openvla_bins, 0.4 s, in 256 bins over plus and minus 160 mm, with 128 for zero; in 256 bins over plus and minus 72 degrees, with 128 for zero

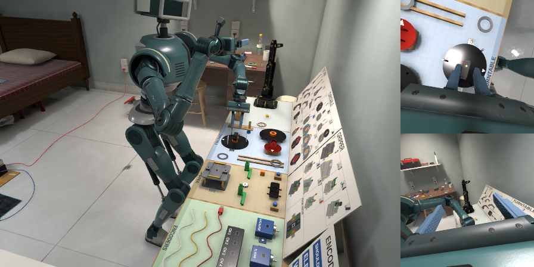R 134 -378 1198, 55 -34 76, 83 20 -52, 110. L 180 -36 1463, -12 99 6, -97 -13 20, 28. Base. Camera 1547, 2 -87 -49

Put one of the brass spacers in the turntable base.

128 128 128 128 128 128 255 127 89 177 131 109 117 65 128 128 128
